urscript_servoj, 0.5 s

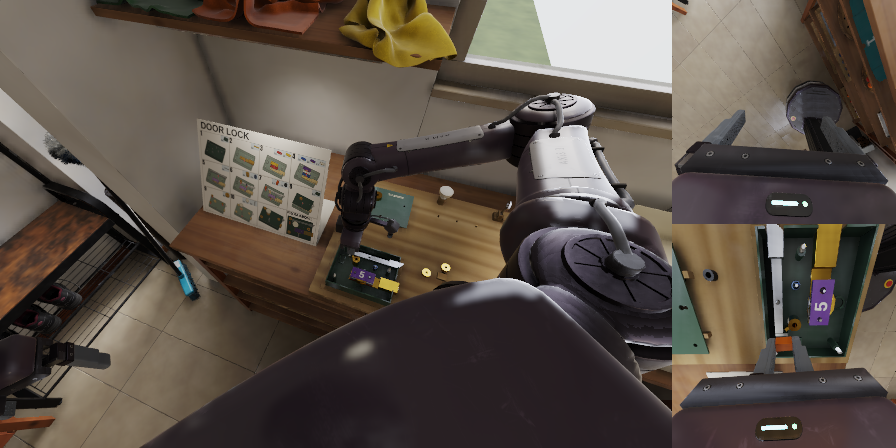R joints 80 59 -104 113 -71 -14 98, 390 -250 85, 0 -1 -100, -70 72 0, 23. L joints -10 120 10 136 -67 19 146, 333 311 264, 0 0 -100, 0 -100 0, 110. Torso joints 798. Base. Head -30 56. Camera 116 -36 697, 49 -28 -83, -50 -86 0
servoj([1.3890, 1.0366, -1.8086, 1.9721, -1.2406, -0.2432, 1.7048]) # right
rq_move(202) # right
servoj([-0.1816, 2.0914, 0.1812, 2.3813, -1.1674, 0.3254, 2.5446]) # left
rq_move(0) # left
set_torso([0.798])
set_base([0.000, 0.000, 0.0000])
set_head([-0.5270, 0.9688])

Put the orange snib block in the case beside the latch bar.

servoj([1.3315, 0.9227, -1.8175, 1.9019, -1.1970, -0.2797, 1.8135]) # right
rq_move(228) # right
servoj([-0.1806, 2.0889, 0.1774, 2.3814, -1.1671, 0.3225, 2.5425]) # left
set_base([0.000, 0.000, 0.0005])
set_head([-0.5252, 0.9689])
